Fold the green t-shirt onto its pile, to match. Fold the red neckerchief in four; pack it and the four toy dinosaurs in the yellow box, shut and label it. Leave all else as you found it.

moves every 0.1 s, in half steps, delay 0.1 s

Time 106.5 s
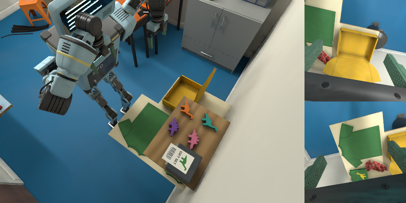C563 R438661381500600500560500580110e403643324 L502670427500600500560500580110e497628503

hold
R498504499500504500500
R495508496500510500493e484494495
R492516494500520500500e467488490
R489522494500526500495e459482491
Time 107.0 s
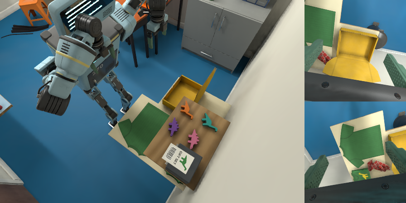C563 R438663380500600500566500575103e400642323 L502670427500600500560500580110e497628502

R488524493500530500500e460486489
R487526490500532500496e469496488
R487526490500532500500e475504486
R487526490500532500495e477504487
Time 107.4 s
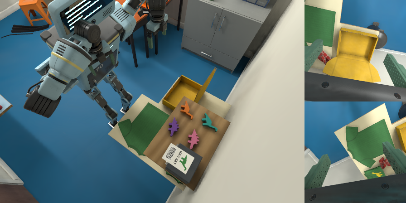C563 R435669379500600500582500558094e393641320 L502670427500600500560500580110e497628502

R488524493500532500500e477500490
R486526492500532500496
R487526490500532500500
R489526491500530500495
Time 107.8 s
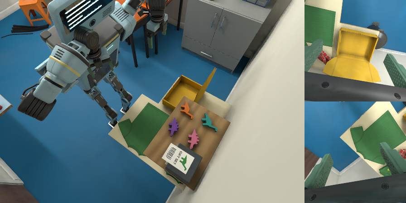C563 R432675377500600500593500536085e388641318 L502670427500600500560500580110e497628503

R489526491500530500500
R487526490500532500495
R487524490500532500500
R486526492500530500496e475500493
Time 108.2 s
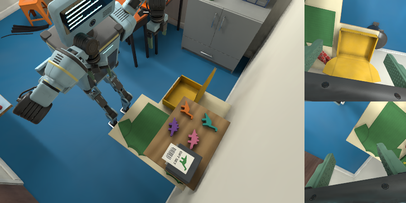C563 R429680375500600500599501513075e383643316 L502670427500600500560500580110e497628503

R488526493500530500500
R489526491500532500495
R487526490500532500500
R487526490500532500495
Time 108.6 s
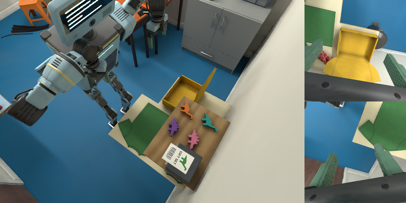C563 R426687373500600500599500486061e379643314 L502670427500600500560500580110e497628503

R487526490500532500500
R486524492500532500496
R488524493500530500500e478502496
R489526491500530500495e477500497
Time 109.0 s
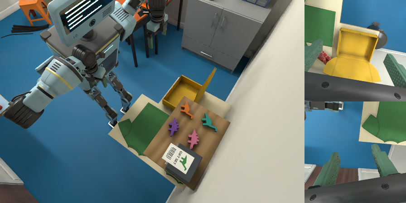C563 R424692371499600500594501466057e374645313 L502670427500600500560500580110e497628503

R487526490500532500500
R487526490500532500500
R491522493500526500500
R492516494498520499500
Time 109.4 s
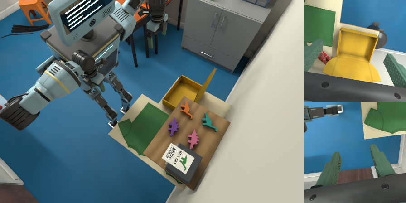C563 R421698369499600500584501445052e371646312 L502670427500600500560500580110e497628503

R494510498498512499500
R497504500500506500503
hold
R501500498500500500497
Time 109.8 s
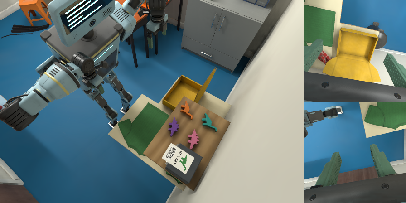C563 R420699369500600500580500440055e370646311 L502670427500600500560500580110e497628503

R500500500
hold
hold
hold
hold
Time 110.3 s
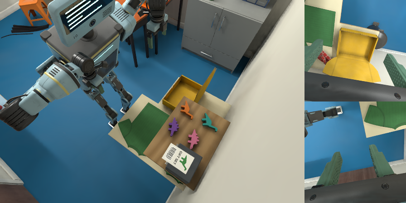C563 R420699369500600500580500440050e370646311 L502670427500600500560500580110e497628503

L502500504500498500500
L505498506500496500500
L507496511498492499500
L509494517500488497500
L513494523500486497500e487496523
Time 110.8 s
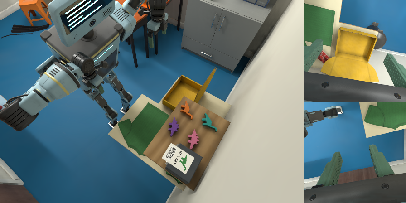C563 R420699369500600500580500440050e370646311 L503669429501600500555500584110e497628505

L515494527498484496500e485496526
L517492531498482496500e485498532
L517492536497478498500e486500535
L518492539497476498500e483502538
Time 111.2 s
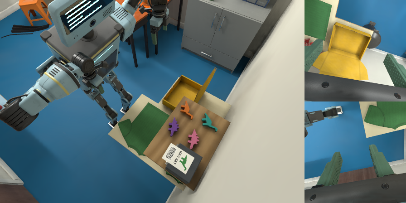C563 R420699369500600500580500440050e370646311 L507667436504600498543500590110e493628512

L518492545497474498500e482506542
L519492548495472496500e480508545
L518494552494470498500e479510550
L518498555494468501500e479514550
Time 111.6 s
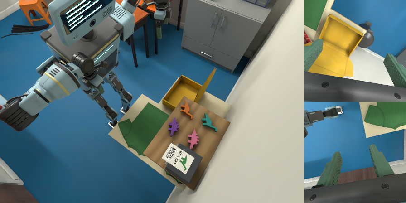C563 R420699369500600500580500440050e370646311 L510666445506600496525502597110e489630522

L517498556493466502500e478518551
L514502557492466501500e478524554
L510504559490466503500e478526554
L509510557491464505500e481532554
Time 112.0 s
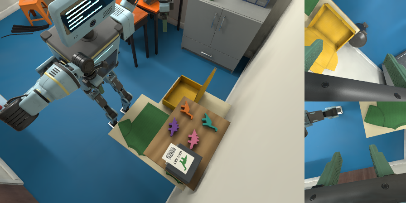C563 R420699369500600500580500440050e370646311 L514666459506599490497510599110e484635534

L508514555489464507500e484536551
L506518551489466507500e485542549
L503522548490468510500e487546546
L500526543489468511500e490550543
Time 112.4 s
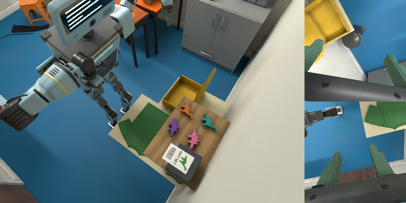C563 R420699369500600500580500440050e370646311 L515670469504599484473516595110e481644545

L497528536487470513500e492554539
L496532528489472514500e497556533
L495536519491474515500e504558528
L491536511491478515500e507558523
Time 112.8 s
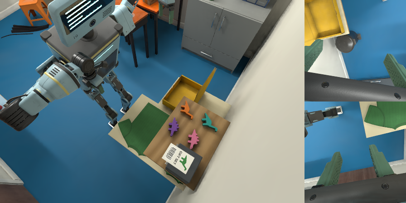C563 R420699369500600500580500440050e370646311 L514677477499597475451521584110e481657552

L489536504491480515500e512560517
L488536496492482517500e518560509
L486534489494484518500e520556503
L483534482495488516500e525554497
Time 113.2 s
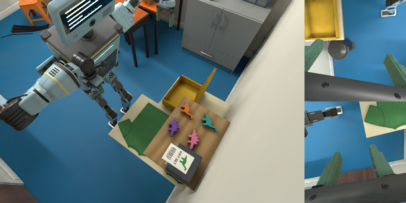C563 R420699369500600500580500440050e370646311 L512684477491594468436520574110e484670554

L481530475496490515500e530550490
L481526470497492513500e532542485
L480526467500494513500e536540480
L477522464503496512500e538536474
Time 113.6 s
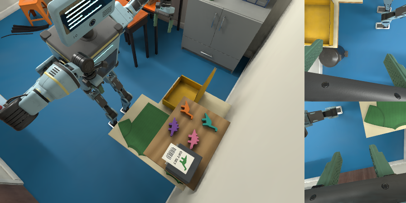C563 R420699369500600500580500440050e370646311 L508691471483592464429514569110e491680551

L474518465504496511500e539530469
L473514464504498508500e540522468
L474512465506498505500e541516463
L474510465509498502500e537500463
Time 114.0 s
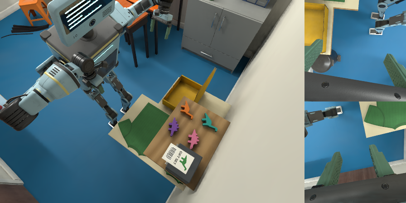C563 R420699369500600500580500440050e370646312 L502695463478592467427507568110e500685544

L473510466512500501500e535494464
L472506471510500500500e530490465
L474506475511498499500e529490462
L477504477511498496500e525482464
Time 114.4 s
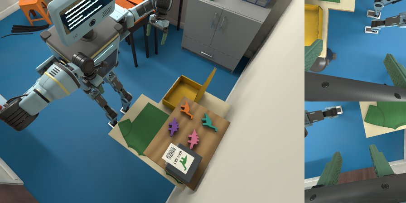C563 R420699369500600500580500440050e370646311 L496697455478594475426500567110e507683536

L478506480512498494500e523478464
L478504483512498494500e520478468
L481504485512498491500e517474468
L484504488512498491500e515474471
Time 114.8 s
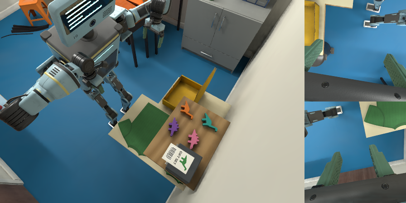C563 R420699369500600500580500440050e370646311 L491698451482597483425498566110e511678528

L486502492512496491500e512474474
L486502495510496490500e507468478
L488504496510496490500e509472479
L491502495509496492500e506476479
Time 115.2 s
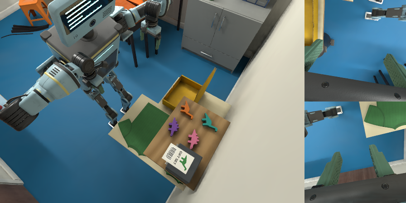C563 R420699369500600500580500440050e370646311 L488698450490599491423498564110e513672523

Re499498502 L494502498509496492500e502476484
L496502499506496492500
L496502499505496494500e500482487
L496498499505498494500
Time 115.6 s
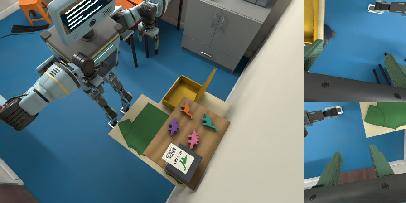C563 R420699369500600500580500440050e369646312 L487699449496600497421499561110e514667520

L497500500504498495500
L499502502502498497500
L499500502502498497500e497488498
hold
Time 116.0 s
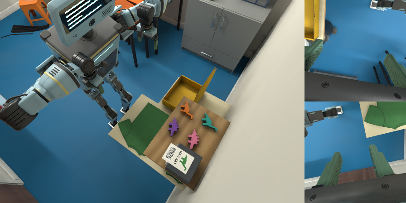C563 R420699369500600500580500440050e369646312 L486699449500600499420500560110e514665518

hold
hold
hold
L501502498
R501510498502500501500e515532487 L501510498e510524490
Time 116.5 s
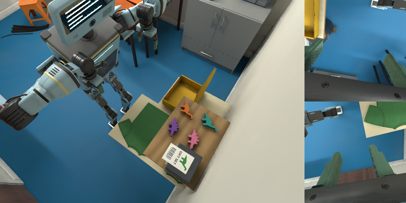C563 R420699369500600500580500440050e369646312 L486699449500600500420500559110e514664518

R501524498e534570473 L501524498502500501500e523556477
R502540497502500501500e545594469 L503540500e530580471
R502546497e546598473 L503548500502500501500e529586469
R500554500e548600477 L500554500e526588470
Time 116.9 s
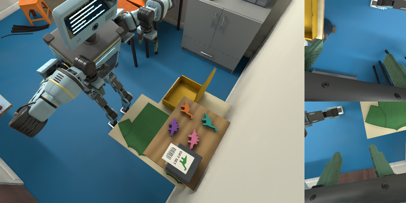C563 R421705368499600501580501440050e378664306 L487705449499600501420499559110e519680513

R499556502e542592482 L499554502e524584473
R501554498503500502500e530578488 L500546500e520574475
R502544497504500505500e517556491 L500534500e514556478
R504538498e512542494 L500528500e509546485
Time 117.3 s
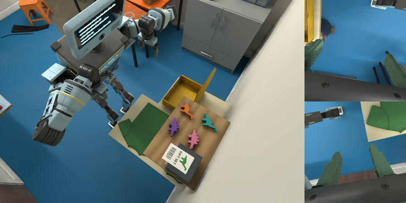C563 R421718368497600502580504440050e385681302 L487717449499600501420499559110e524696507

R503540500502500504500e511544496 L499532502e509546485
R501548498504500505500e511552493 L499538502e511548486
R502544497504500505500e508548493 L500534500498500499500e506540492
R502544497e506546495 L500534500e505536496
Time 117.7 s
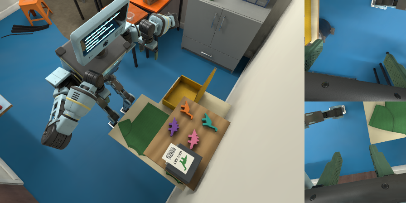C563 R422727368494600504580507440050e387692301 L486724449499600501420499560110e525706505

R503538500503500502500e508544496 L499530502e505534494
R502524501e507530498 L499518502e506522492
R501508498 L500506500498500499500
hold
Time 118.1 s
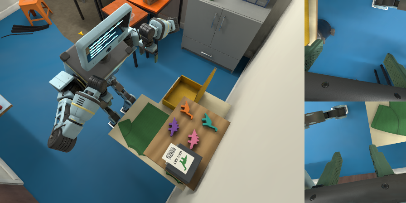C563 R422733368493600506580509441050e388698301 L486729449500600500420500560110e526710504

hold
hold
hold
R508510496 L498508483500500500496e504496485
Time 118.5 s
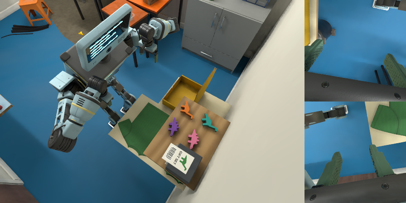C563 R422733367493600506580509441050e388698300 L486729449500600500420500560110e526710504

R517520491498500499503 L497518465500500500487e504488478
R527532485497500498500 L496530446e505480468
R533540483495500496493 L495536435500500500491e506478456
R535544484496500495500 L493542431e505478448
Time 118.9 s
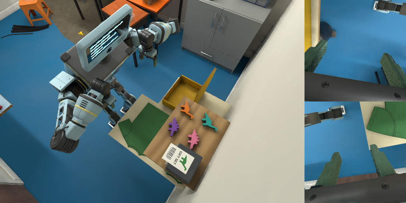C563 R427740365494600504580507440048e390703300 L485735439500600500420500560088e527707497

R532546485496500495496 L493544431500500500491e507490442
R525546487498500496500 L492544433e509508436
R521548489498500496500 L493548434499500502492e507520435
R516548492496500495500 L495550435
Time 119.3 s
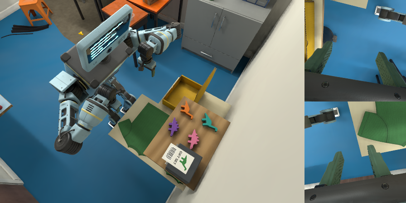C563 R433750362497600502580503440044e391709299 L484745424500600501420500559071e529707483

R511548496496498495497 L493550437499500502492
R506548499498500496507 L492552438
R503550500 L493554441498502499493
R500552500500500500500e495526496 L494556442
